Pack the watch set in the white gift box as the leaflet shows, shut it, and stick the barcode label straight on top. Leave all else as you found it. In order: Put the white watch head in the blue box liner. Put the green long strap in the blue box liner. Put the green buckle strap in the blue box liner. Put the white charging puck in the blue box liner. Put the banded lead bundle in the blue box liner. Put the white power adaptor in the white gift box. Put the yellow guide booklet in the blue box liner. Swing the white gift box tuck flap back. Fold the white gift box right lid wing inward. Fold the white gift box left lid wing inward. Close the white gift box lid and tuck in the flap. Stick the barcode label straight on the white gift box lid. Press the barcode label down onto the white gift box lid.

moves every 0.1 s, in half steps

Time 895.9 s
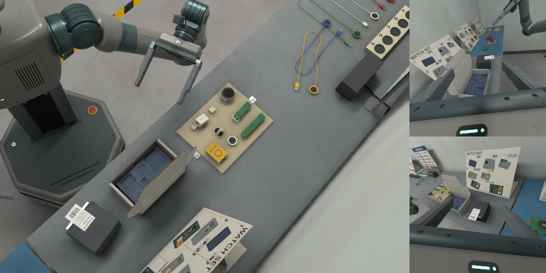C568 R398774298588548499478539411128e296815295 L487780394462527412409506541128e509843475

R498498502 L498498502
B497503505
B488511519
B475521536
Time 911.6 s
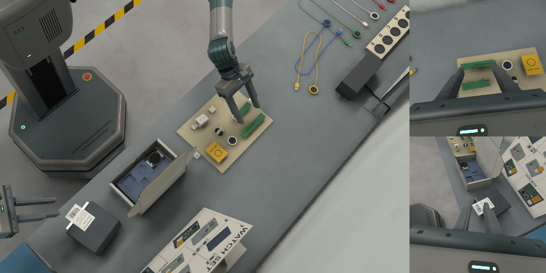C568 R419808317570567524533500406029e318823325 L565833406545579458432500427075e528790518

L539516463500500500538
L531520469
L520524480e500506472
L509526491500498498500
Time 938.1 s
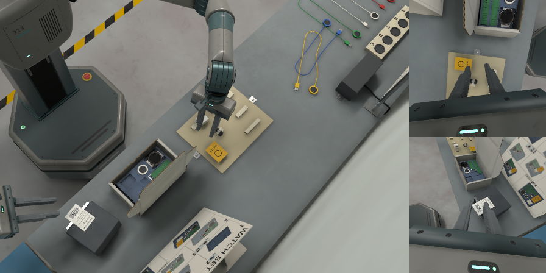C568 R419808316570567524533500406029e317823325 L528824386491597478413504550037e526778483

L574512551518548498500
L568530546518544500500
L555550539514536499500
L538560529510526499500
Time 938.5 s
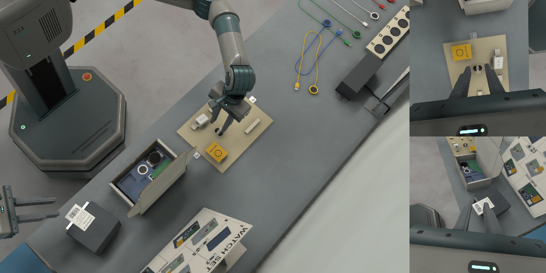C568 R419808316570567524533500406029e317823325 L538829393487599490428498569037e525777481

L521554518
L509538509
L502522504
L500512502
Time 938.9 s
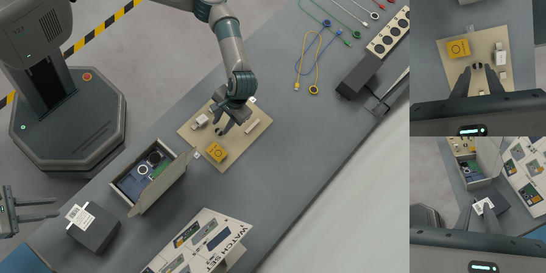C568 R419808316570567524533500406029e317823325 L540836394488599492431497572037e525781481

hold
hold
hold
hold
L498514502500500500507
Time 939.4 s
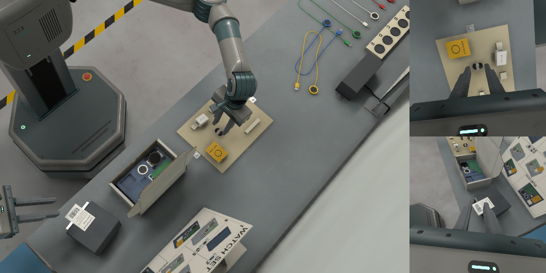C568 R419808316570567525533500406029e317823325 L540836394488599492431497572038e525781481

L498530500
L496540500500502500500
L498540500
L498534502
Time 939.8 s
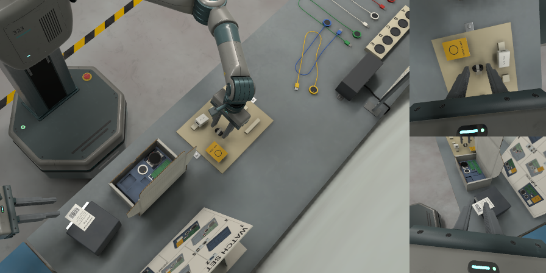C568 R419808316570567525533500406029e317823325 L540841394488599492431497572044e525784481

L498526502
L498518502
hold
L500506502
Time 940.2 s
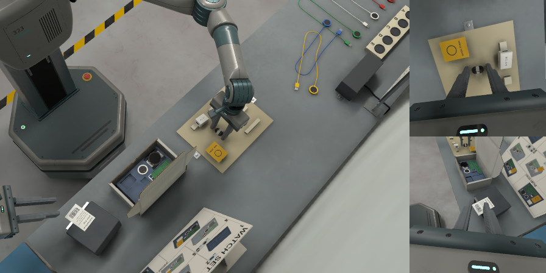C568 R419808316570567525533500406029e317823325 L539845393488599492431497572044e525786481

hold
hold
hold
hold
L498498504500500500483
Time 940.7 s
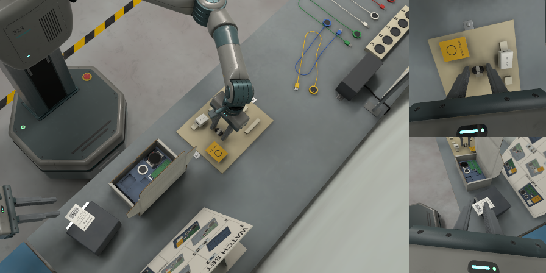C568 R419808316570567525533500406029e317823325 L540846393488599492431497572044e525786481

hold
hold
L500498502
L500490502
L500472502498500500500
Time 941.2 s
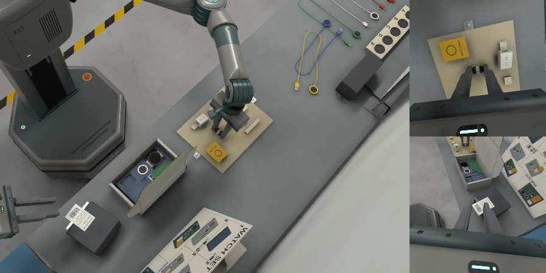C568 R419808316570567525533500406029e317823325 L539845394488599492431497572031e525786481

L500464502492498505500
L500466504483498515500
L501474506474496526500
L501482506467496531500
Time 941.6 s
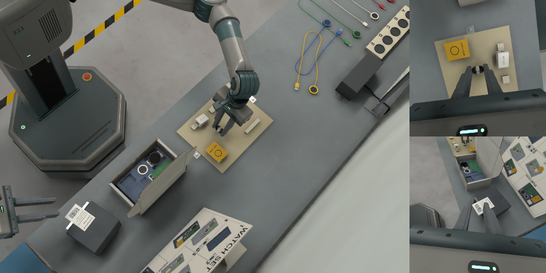C568 R419808316570567525533500406029e317823325 L539840394480596483430498572031e526786485

L501486506465496535500
L502490504463496535500
L501492506463496535500
L501496506461496535500
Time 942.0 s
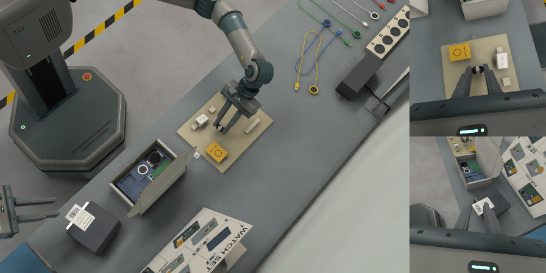C568 R419808316570567525533500406029e317823325 L540839394463585463429499570031e527792493

L503498506461496535500
L503502506463496535500
L503506506465496533500
L503512506469496529500
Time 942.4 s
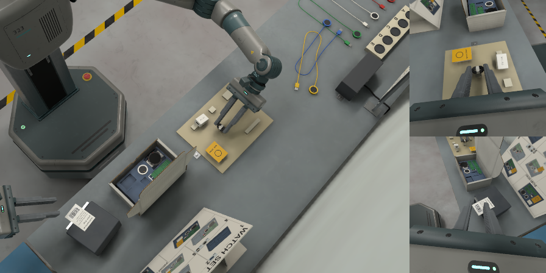C568 R419808316570567525533500406029e317823325 L540839395451570448428500569031e526801500

L503516506476496522500
L502520504485498515500
L500518502
L498514502
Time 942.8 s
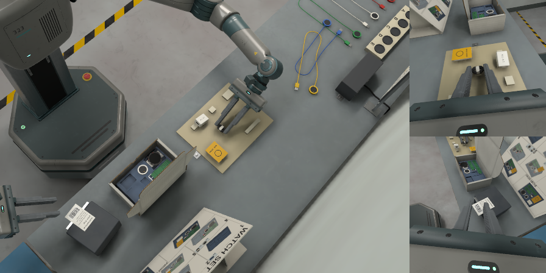C568 R419808317570567524533500406029e317823325 L541843396445559441427500568031e525807502

L498508502
L498504502
hold
hold
hold
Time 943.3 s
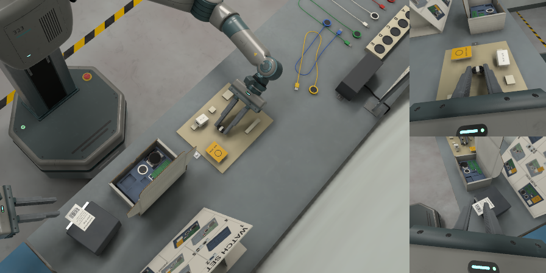C568 R419808316570567524533500406029e317823325 L541844395445558441427500568031e525808502

L498498502500500498510
L498498502500500498509
hold
hold
L500488502
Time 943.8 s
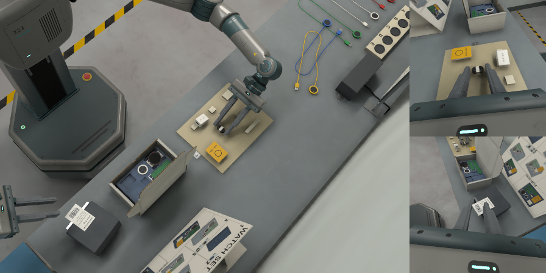C568 R419808316570567524533500406029e317823325 L541844395445559441427500568040e525808502

L500472502
L498450502500496500500
L498432500502490500500
L498432500504480500500
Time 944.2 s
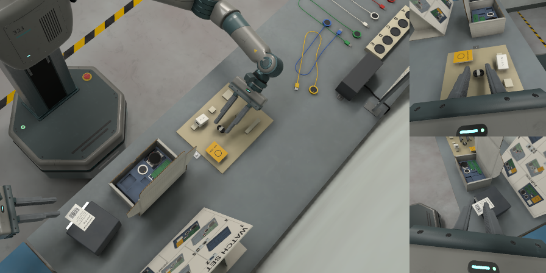C568 R419808316570567525533500406029e317823325 L541838395446559440425500567040e526806504

L498448498506468501500
L498470498508458501500
L498486496510452501500e502484566
L500494496510450501500
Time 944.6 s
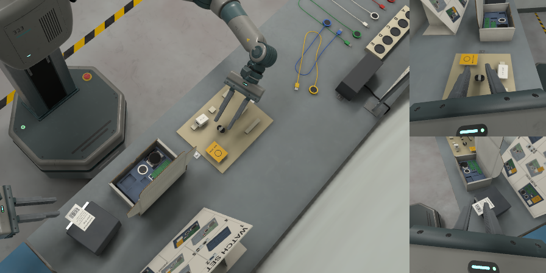C568 R419808317570567525533500406029e317823325 L541832395459562433413497550040e526802513

L500496498510450501500
L502496498510450501500
L502498500510450501500
L500498500510450501500
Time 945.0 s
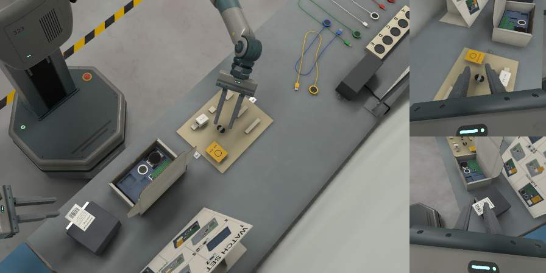C568 R419808317570567525533500406029e318823325 L541832394479566428403495524040e526799521

L500498500510450501500
L500496500510450501500
L502498502510448501500
L502496502510448501500
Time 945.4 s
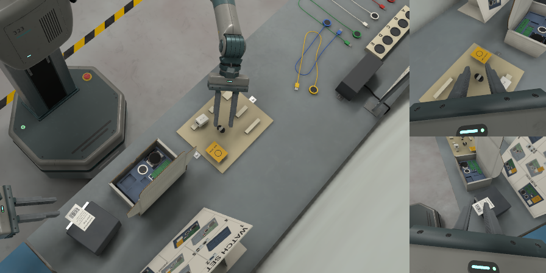C568 R419808316570567525533500406029e318823325 L542832394499571429400494495040e527795524

L500498504510448501500
L500498504512450501500
L500498504512450499500
L502498504512448499500
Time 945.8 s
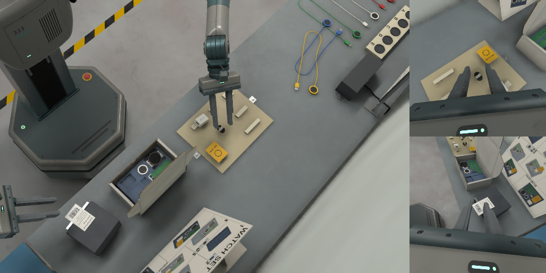C568 R419808316570567524533500406029e318823325 L542832394515574435405494471040e527793521

L499498506510448499500
L499498508510448501500
L499496508510448501500e504490434
L499496508510454501500e503486438
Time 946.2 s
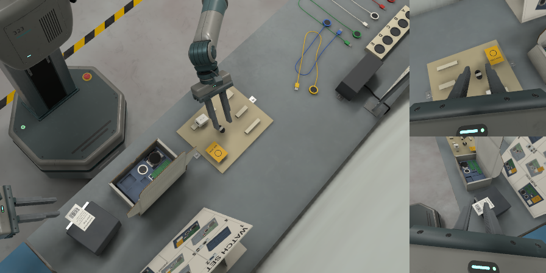C568 R419808316570567524533500406029e318823325 L542832395534579449419497442040e528792513

L497496506510462499500
L497498506508472499500
L498498504504482500500
L500498504502490500500
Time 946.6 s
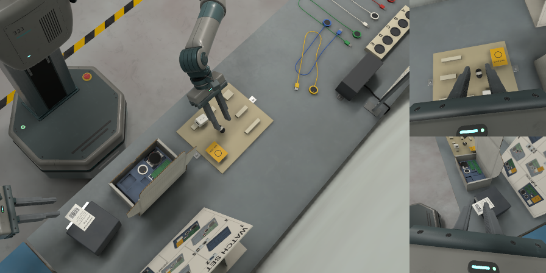C568 R419808316570567525533500406029e318823325 L542832396543581459431500428040e528790506

L500500504
hold
hold
L502516500500498500494
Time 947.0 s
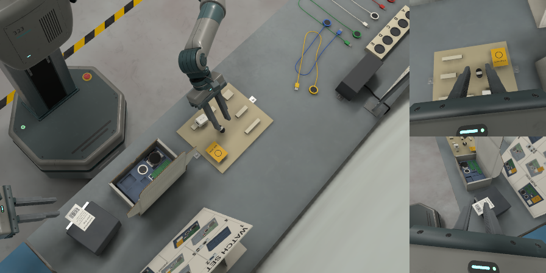C568 R419808316570567524533500406029e318823325 L542832396544581460432500426040e528790505

L504530496500496500500
L506542497
L506540497500496500500
L504534498
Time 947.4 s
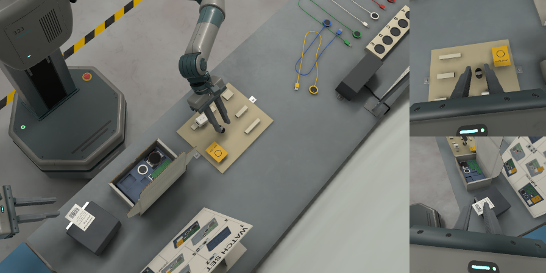C568 R419808316570567524533500406029e318823325 L543837395544581461433500425034e528793504

L502528500
L500518500
L500512502
hold
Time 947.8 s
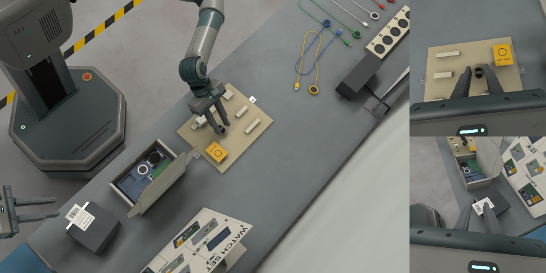C568 R419808316570567525533500406029e318823325 L543841395544581462434500425034e528795504

hold
hold
hold
L500498502500500500482
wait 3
L498498502
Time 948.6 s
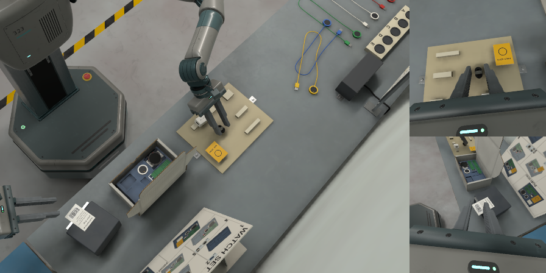C568 R419808316570567525533500406029e318823325 L543842395544581462434500425034e528795504

hold
hold
hold
L500488502500500500496
L500470502
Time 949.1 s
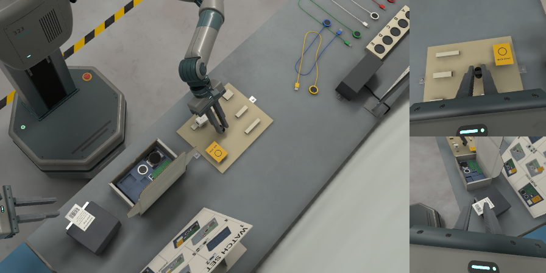C568 R419808316570567525533500406029e318823325 L543842395544581462434501425019e528795504

L496444500
L492418495
L472412479e503454466
L444428457
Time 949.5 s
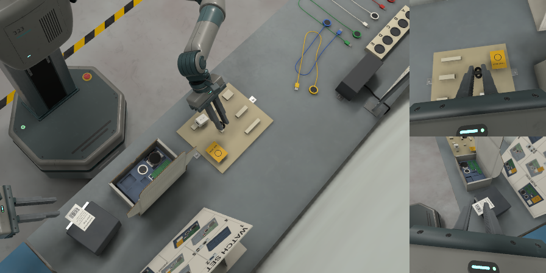C568 R419808316570567524533500406029e318823325 L542831394544581461434500425019e528790502

L415450436500500500500
L398468421500502500500
L391476416
L389478414
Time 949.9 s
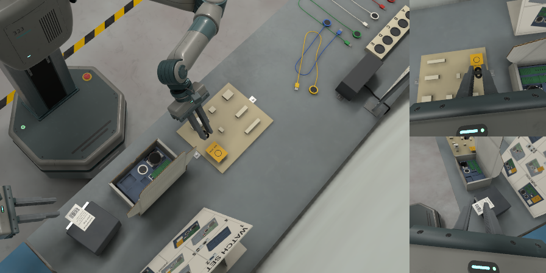C568 R419808316570567524533500406029e318823325 L525824380544581461434500425019e526787486

L387480416e466486381
L387482414498502500500
L387482416
L387482414
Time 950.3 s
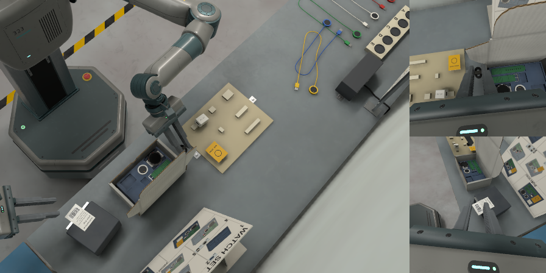C568 R419808316570567524533500406029e318823325 L507821366544581461433500426019e521784466

L387482416500502500500
L387482416500504500500
L391488418
L396500421
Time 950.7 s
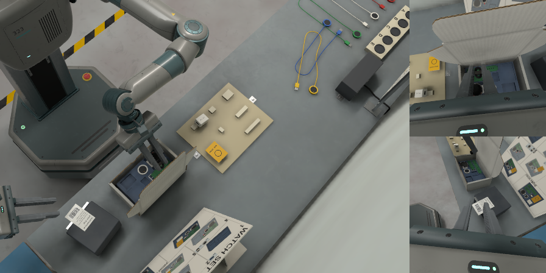C568 R419808316570567525533500406029e318823325 L490819351543581461432500427019e510782448

L417522437
L446546457
L472566479
L489572493
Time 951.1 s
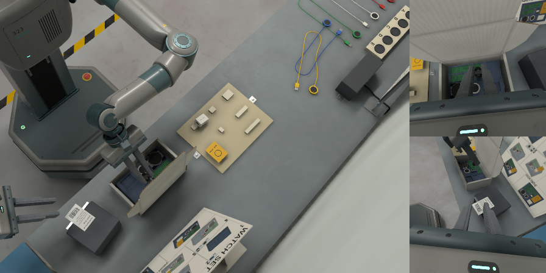C568 R419808316570567525533500406029e318823325 L481827344543581460432500427019e503785437

L496566502
L500548502
L500532502
L500518502
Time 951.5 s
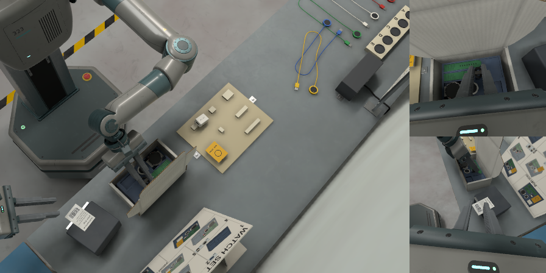C568 R419808316570567525533500406029e318823325 L481835344543581460432500427019e502791438

hold
L500504504
L500500504
hold
hold
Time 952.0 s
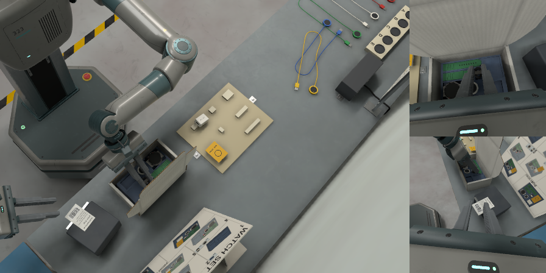C568 R419808316570567525533500406029e318823325 L481836344543581460432500427019e502792438

hold
hold
hold
L502496504
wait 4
L500500502
L500504502
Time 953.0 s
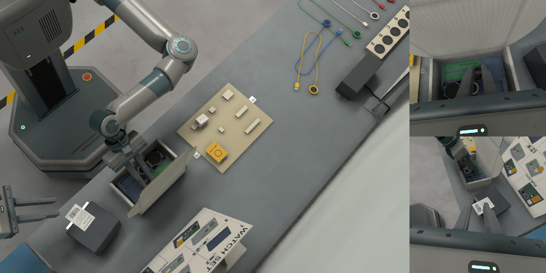C568 R419808316570567525533500406029e318823325 L481836344543581460432500427019e502792438

L500508502
L500510502
L498512502
L498512502
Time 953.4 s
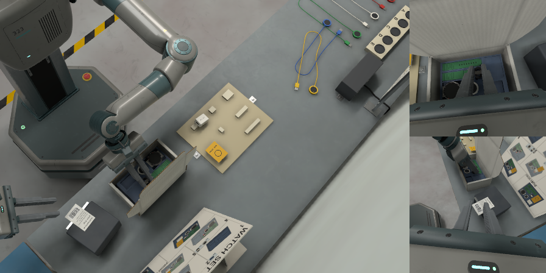C568 R419808316570567525533500406029e318823325 L481838344543581460432500427019e502793438

L498510504
L500506504
L500504504
hold
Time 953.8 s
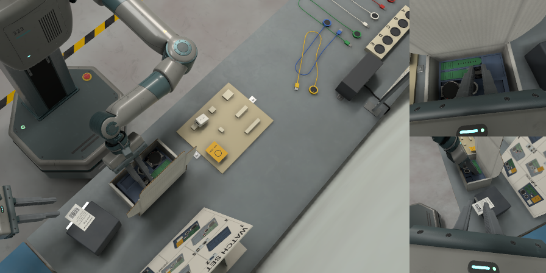C568 R419808316570567525533500406029e318823325 L481839344543581460432500427019e502794438

hold
L500500502500500500510
L500500502500500500504
L500490502
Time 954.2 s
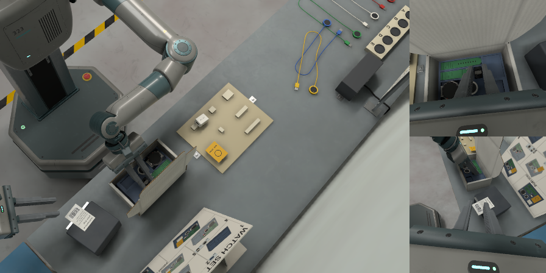C568 R419808316570567525533500406029e318823325 L481839344543581460432500427024e502794438

L502474502
L502448504e502464496
L501418506
L508404523498500502500
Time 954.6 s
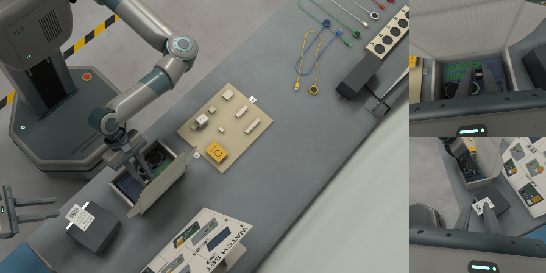C568 R419808316570567525533500406029e318823325 L481833344543581460432500427023e503790438

L524408548497502506500
L543434578495502508500
L561462604493502509500
L570486621491502511500
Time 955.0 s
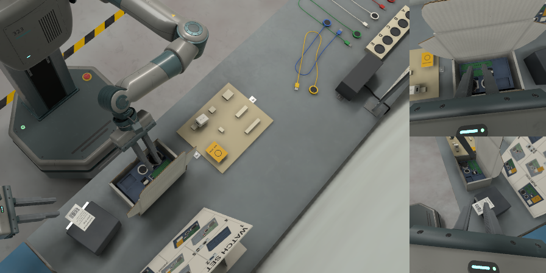C568 R419808316570567525533500406029e318823325 L486821354540581457431496428023e510784448

L573498627491502511500
L573502629491502513500
L571502627491504513500
L571502627493504513500e553520671
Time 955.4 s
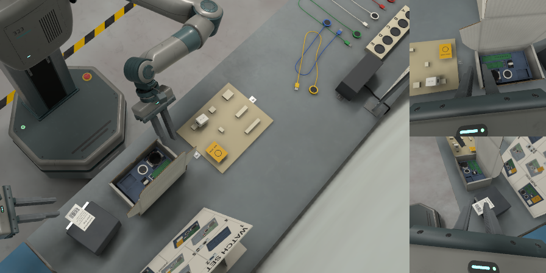C568 R419808316570567525533500406029e318824325 L499821376533581451430486430023e523789472

L573502627493504511500e541516674
L573502629493502511500e530512681
L573502629491502511500
L571504627491502511500
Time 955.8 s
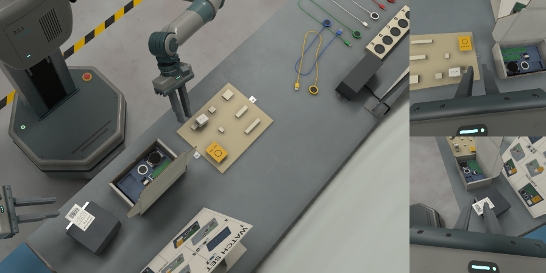C568 R419808316570567525533500406029e317823325 L509822394528581448430479431023e528791502

L570510622491502511500
L561526604493502509500
L548546574495502508500
L532556543497502506500
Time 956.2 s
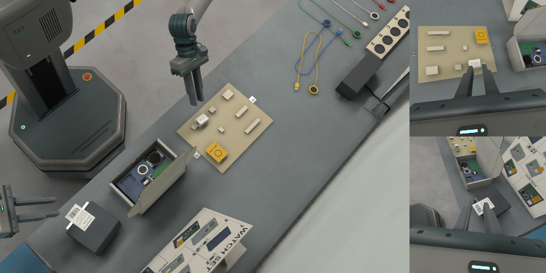C568 R419808317570567524533500406029e317823325 L520826412522579443431472434023e526793528

L518552520
L507538507
L502522502
L500512500
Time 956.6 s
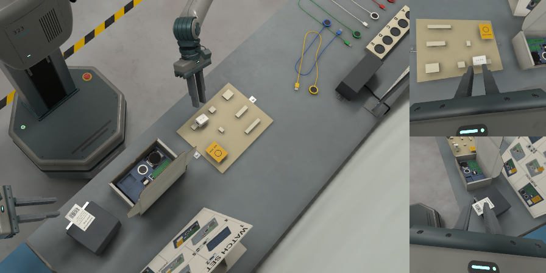C568 R419808316570567525533500406029e318823325 L522833414521580443431471434023e524797533

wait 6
L498498502
hold
hold
L508502483500500500535e505500484
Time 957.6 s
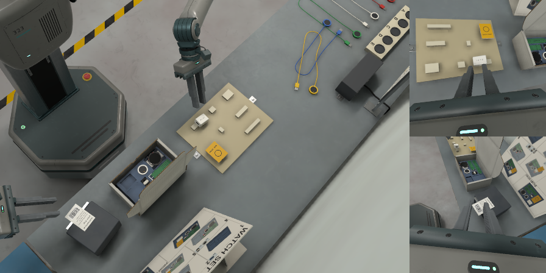C568 R419808316570567524533500406029e318823325 L522833414521580443431471434023e524797533

L517506465498500500500
L527512448
L527516446
L518524457
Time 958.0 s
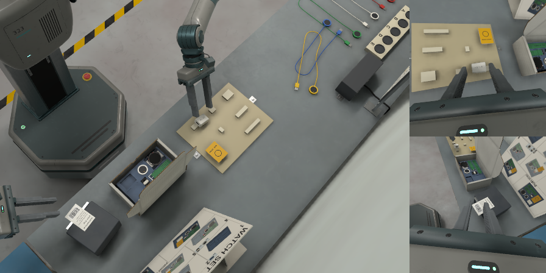C568 R419808316570567524533500406029e318823325 L525835407521579443431471434058e526798527

L506532472
L497532486
L495528492498500500500
L494520495
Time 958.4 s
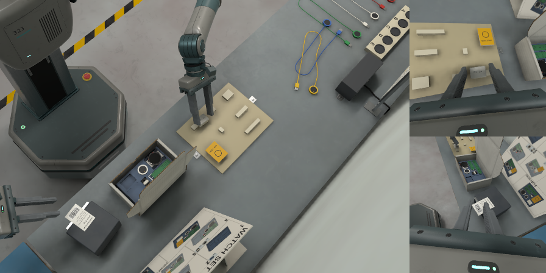C568 R419808316570567524533500406029e318823325 L526840403521579443431470434058e526801524

L496514498
hold
hold
hold
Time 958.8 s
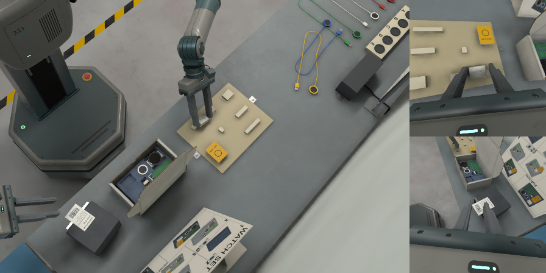C568 R419808316570567524533500406029e318823325 L526842402521579442431470434058e525803524

hold
L498498502500500500481
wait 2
L500498502
L502488504
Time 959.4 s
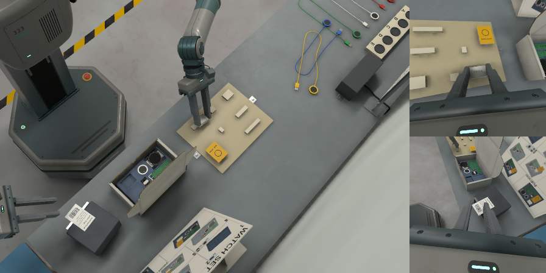C568 R419808316570567525533500406029e318823325 L526842402521579442431470434043e525803524

L505470508
L507442511
L505416508502500498500e509458489
L485412489504500496500e513454461
